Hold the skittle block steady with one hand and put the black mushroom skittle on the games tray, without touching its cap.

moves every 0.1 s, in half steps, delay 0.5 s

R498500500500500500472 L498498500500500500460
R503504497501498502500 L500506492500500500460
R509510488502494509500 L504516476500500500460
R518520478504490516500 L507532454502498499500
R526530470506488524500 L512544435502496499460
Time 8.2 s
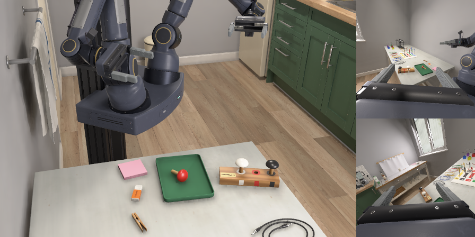C529 R476611520594508467466526410110e441552592 L562612603473510404404505528110e522559686

R534540465507484529500 L513554423502496499460
R539544462506482533500 L515560415502496500466
R541548461506482534500 L515564409502496500500
R542548463506482534500 L515564409502494500500
R546552466503482536500 L515564409502494499500
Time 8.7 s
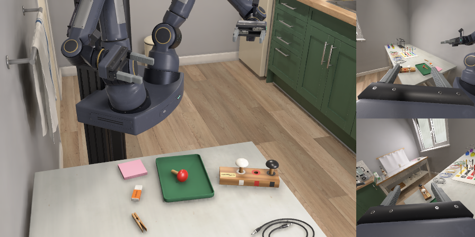C529 R479614517595516472469526409082e440551589 L564617597473511404404505527077e526560684

R547554469501482535500 L513564408502494499500
R551556472501484537500 L513566408502492500500
R550558474501484537500 L511566410502492500500
R555560477499484537500 L511566408504492501500
R557560479497486536500 L511564410502492500500
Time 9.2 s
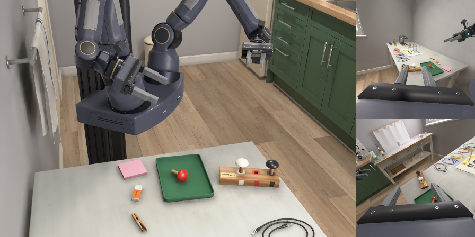C529 R490626507589544489477523405082e437550576 L568633574477513404403504524036e541569672

R560562482495488536500 L508564411502490500500
R564566485494488538500 L508568411501490502500e521566425
R567568488493490537500 L507566409501490502500e513568423
R570568491490492539500 L507568409501488502500e509572424
R569566495491494537500 L505564415501488502500
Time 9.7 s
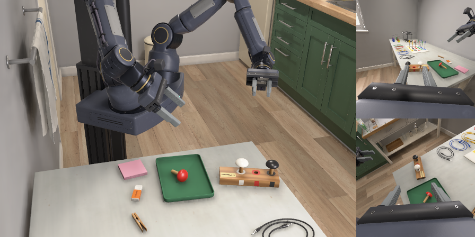C529 R504641500571571501485517403082e436552558 L571650551481516403402503519036e554582655

R566568498491496535500 L504564419501490502500
R555566502491498529500 L504558429500492500500
R543558503493498521500 L503548441500492500500
R526544503495500511500 L502534459
R514532502 L499522473
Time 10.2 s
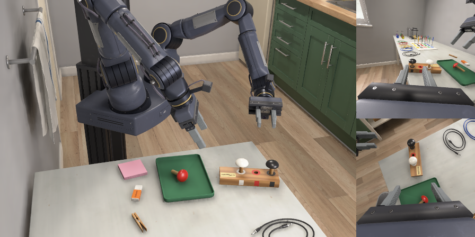C529 R521658496544590502491507401082e441560535 L573668527489517402401501511036e559599637

R504518501 L499512487
R500506502500500500500
hold
hold
R500498502
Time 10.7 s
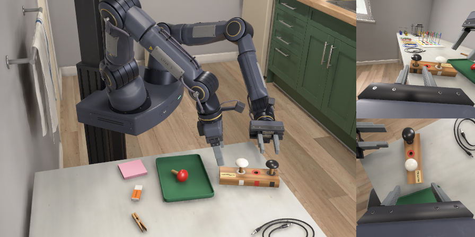C529 R533673496526597498492500400082e460568523 L573681511494518402400500506036e558615623

hold
hold
R499496504 L499494504
hold
L499496504
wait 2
R501510502 L497502495
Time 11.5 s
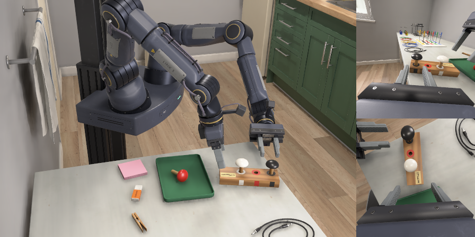C529 R534675496526597498492500400082e462569522 L573682510494518402400500506036e558617621

R503526503 L496508484
R507542504 L494514474
R510550502 L494514467
R510552502 L493512463
R510548502 L495510464
R510538502e535518492 L496506468
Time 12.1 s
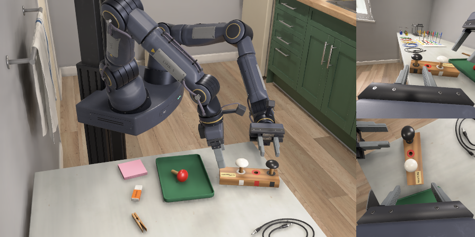C529 R534675496526597498492500400082e462570522 L573682510494518402400500506036e558617621

R506524501498500500460 L497502472
R503510503498500500460 L496498474
R500504502500500500460 L496498476
L498498483
R500498502500500500460 L501498490
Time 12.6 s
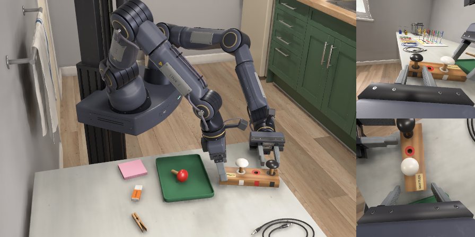C529 R536688496525597498492500400082e469575517 L572686501494518402400500506036e554624615

R500496502498500500460 L499498496
R499496504498500500490
R499496504500500500490
R500496502500500500490 L497498503500500502464
hold
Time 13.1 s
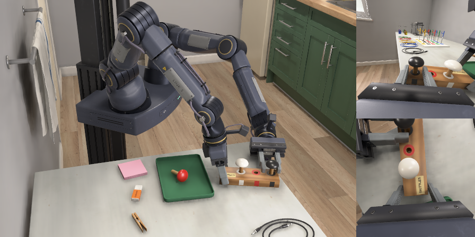C529 R537692496526597498492500400060e472577517 L572686494494518402400500506036e551629610

R500498502 L500498502500500500500
hold
hold
hold
hold
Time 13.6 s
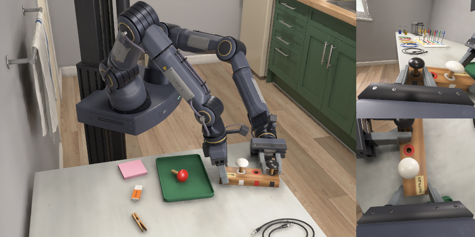C529 R537692496525597498491500400059e473577517 L572686493494517402400500506036e550629609

hold
L499494504
L499488504
L499478504
L498474501
L498470501
L497466505
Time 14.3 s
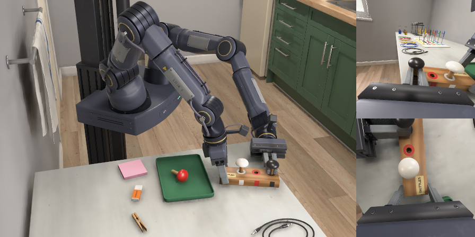C529 R537692496526597498491500400059e473577517 L572686493494517402400500506011e550629609

L492466515
L485468527e506456518
L472474546
L457478563
L443486576
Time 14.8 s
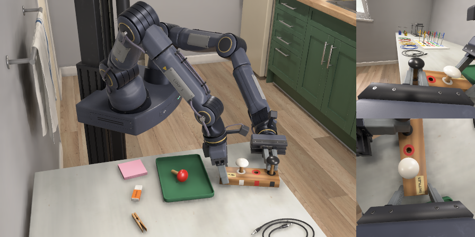C529 R537692496526597498492500400059e473577517 L572682493494517402400500506011e550626610

L434492582500502500500
L422496581e505450536
L416498571e495456521
L406500561e488464507
L398502550
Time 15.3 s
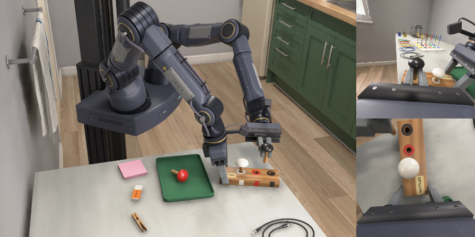C529 R537692496525597498491500400059e472577517 L566675502495518402400500505011e553613617

L395502533
L393502516
L395502492
L401504475
L410508456
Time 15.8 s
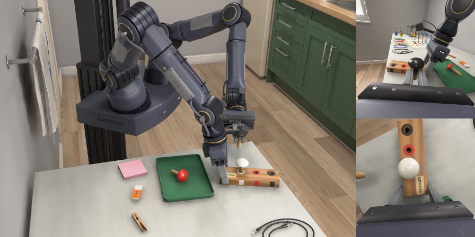C529 R537692496526597498491500400059e472577517 L547674520494518402400500506011e554601625

L421512445
L440516443
L456520454
L474520471
L486518484
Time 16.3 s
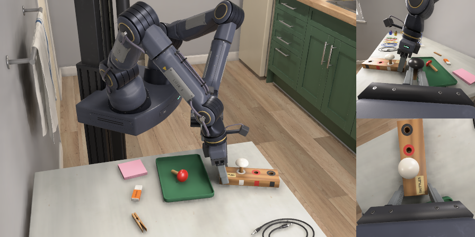C529 R537692496526597498491500400059e473577517 L521675522494518402400500506011e546599616

L495510495500500502500
hold
hold
L499502504
L500504502
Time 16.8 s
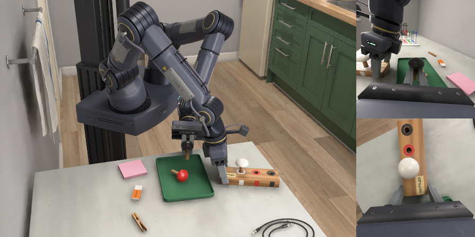C529 R537692496526597498491500400059e473577517 L507680509494518402400500506011e536605603

L500510502500500498500
L500512502
L500514502
L501512502
L500510502
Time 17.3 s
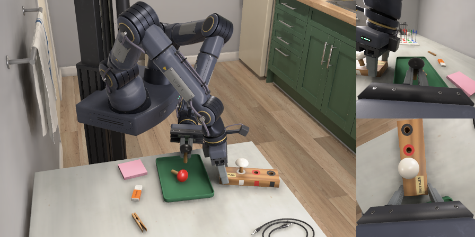C529 R537692496525597498491500400059e473577517 L506682508494518402400499506011e535607602

L500508502
hold
hold
hold
R500496502500500500523 L500498502500500500525
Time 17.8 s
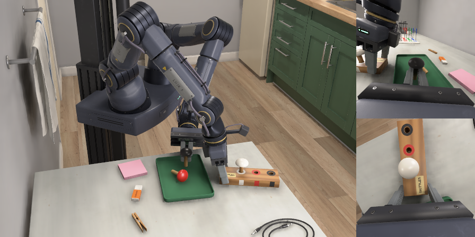C529 R537692496526597498491500400059e473577517 L507685508494518402400500506011e535609601

hold
hold
hold
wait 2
R498494501 L498498508
R495488503 L498496516
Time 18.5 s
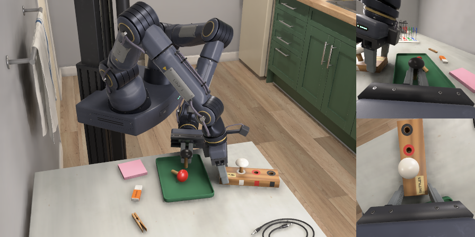C529 R537692496525597498491500400059e473577517 L507686508494518402400500506016e536610601

R491474504 L501494527
R489462503 L503492538
R487448503 L500486548
R483438504 L500476556
R483432504 L502464558
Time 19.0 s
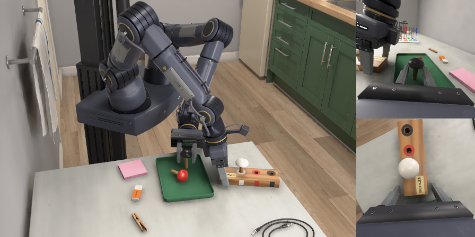C529 R537691496525597498491500400082e472577517 L507686508494518402400500506036e536610601

R483430504 L504454559
R484438504 L502454550
R486452505 L501462537498500500500
R491470504 L500474525
R495484503 L499486512
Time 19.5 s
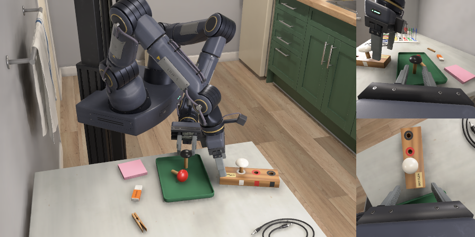C529 R534681497525597498491500400082e466571521 L507684518494518402400500506036e538606605

hold
hold
hold
hold
hold
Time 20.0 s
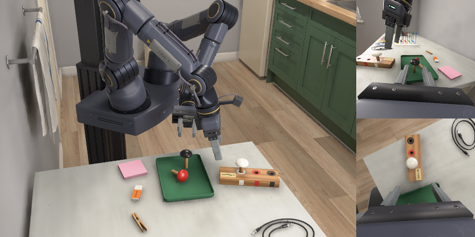C529 R531668497526597498491500400082e459565527 L508674529494518402400500506036e541596613

hold
hold
hold
hold
hold
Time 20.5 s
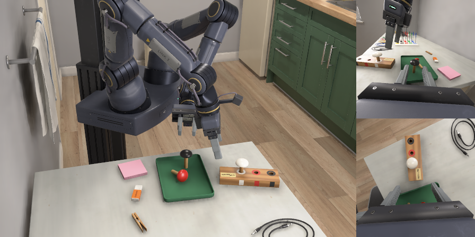C529 R531667497525597498492500400082e459565527 L508674529494518402400500506036e541596613

hold
hold
hold
hold
hold
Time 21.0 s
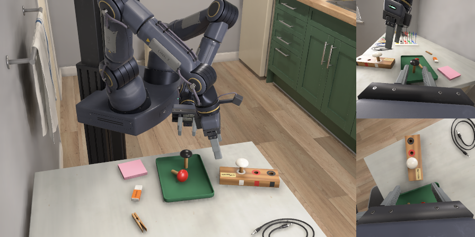C529 R531667497525597498491500400082e459565527 L508674529494518402400500506036e541596613

done
